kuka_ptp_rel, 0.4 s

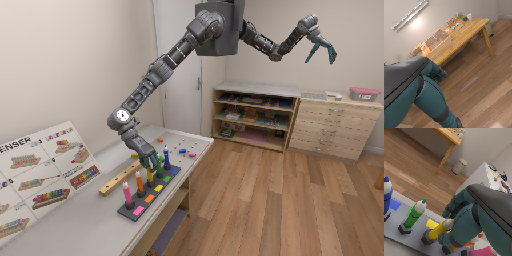R joints -36 36 58 52 93 -67 -93, 89 -752 124, 1 0 -100, 100 9 1, 31, tips 15 24 125, 24 70 126, 6 70 125, -10 40 66. L joints 50 39 -42 118 38 -98 49, 543 168 477, 0 0 -100, -100 0 0, 96, tips 15 12 123, 21 -106 124, 4 -106 125, -13 -107 122. Torso joints 728. Base. Camera 571 -1109 570, -53 73 -43, 81 58 -1

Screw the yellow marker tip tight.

R: PTP_REL {A1 -0.17, A2 -0.46, A3 0.24, A4 0.70, A5 -0.21, A6 0.78, A7 1.28}
R: GRIP(16.4)
R: SET_thumb({thumb_x 0.1, thumb_y 8.5, thumb_z 0.8})
R: SET_index({index_x -0.5, index_y -8.6, index_z 0.8})
R: SET_middle({middle_x 0.0, middle_y -7.3, middle_z 0.1})
